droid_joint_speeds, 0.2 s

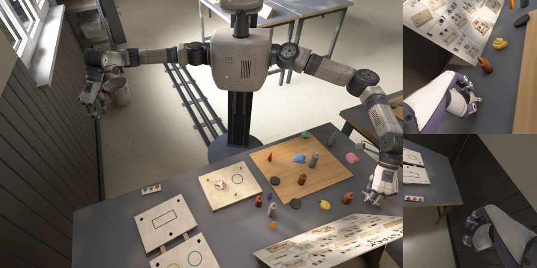R joints 90 79 -63 90 -104 83 -160, 540 -531 278, 0 0 -100, 98 -21 0, 18, tips 15 30 124, 24 63 125, 7 64 125, -10 41 66, -22 39 60. L joints 55 72 -60 69 94 -47 -21, 589 561 15, 0 0 -100, -99 17 0, 24, tips 15 -28 124, 24 -67 125, 6 -66 125, -10 -40 62, -21 -39 56. Torso joints 596. Base. Camera 1166 91 878, -67 -21 -71, -21 97 -8

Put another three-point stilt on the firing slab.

[0.00, 0.00, 0.00, 0.00, 0.00, 0.00, 0.00, 0.81, 0.000, 0.000, 0.000, 0.000, 0.000, 0.000, 0.000, 0.000, 0.000, 0.000, 0.000, 0.000, 0.000, 0.000, 0.000, 0.00, 0.00, 0.00, 0.00, 0.00, 0.00, 0.00, 0.91, 0.000, 0.000, 0.000, 0.000, 0.000, 0.000, 0.000, 0.000, 0.000, 0.000, 0.002, -0.008, -0.003, 0.002, -0.005, 0.000, 0.000, 0.000, 0.00]
